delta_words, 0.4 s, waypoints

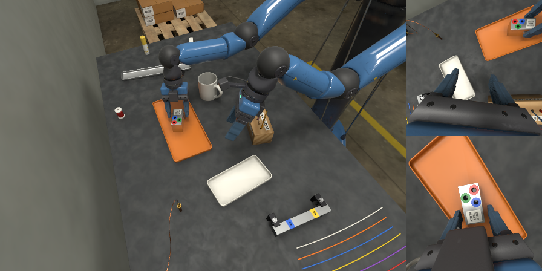R -139 674 593, 0 96 -28, -100 0 3, 60. L 53 549 419, -41 90 -15, 12 22 97, 70. Base. Camera 714, -5 81 58, 100 6 0

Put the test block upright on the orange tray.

R right 1 up 14 away 4 tipaway 0 L right 0 B500500500
